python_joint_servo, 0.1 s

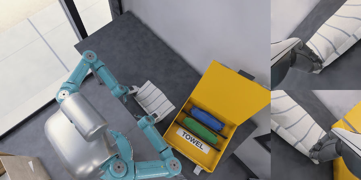R joints 71 38 -87 123 27 -87 85, 457 -108 36, 0 0 -100, 100 3 0, 0, tips 15 40 125, 22 51 126, 3 48 125. L joints 90 39 -109 125 32 -76 98, 457 125 36, 0 0 -100, -100 4 0, 0, tips 14 -38 125, 21 -49 125, 4 -49 125. Torso joints 265. Base. Camera 191 -317 1339, 21 33 -92, 78 -62 -4
right.servo_j([1.235, 0.655, -1.512, 2.154, 0.469, -1.511, 1.475])
right.gripper.move(0.000)
right.move_thumb(0.015, 0.040, 0.125)
right.move_index(0.022, 0.051, 0.126)
right.move_middle(0.003, 0.048, 0.125)
left.servo_j([1.578, 0.679, -1.897, 2.176, 0.553, -1.331, 1.704])
left.gripper.move(0.000)
left.move_thumb(0.014, -0.038, 0.125)
left.move_index(0.021, -0.049, 0.125)
left.move_middle(0.004, -0.049, 0.125)
torso.move(0.265)
base.move(0.000, 0.000, 0.000)

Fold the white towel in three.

right.servo_j([1.219, 0.661, -1.531, 2.184, 0.443, -1.526, 1.500])
right.move_thumb(0.019, 0.073, 0.109)
right.move_index(0.019, 0.029, 0.114)
right.move_middle(0.005, 0.040, 0.119)
left.servo_j([1.559, 0.681, -1.906, 2.206, 0.524, -1.355, 1.728])
left.move_thumb(0.019, -0.071, 0.109)
left.move_index(0.019, -0.028, 0.115)
left.move_middle(0.005, -0.040, 0.119)
torso.move(0.264)
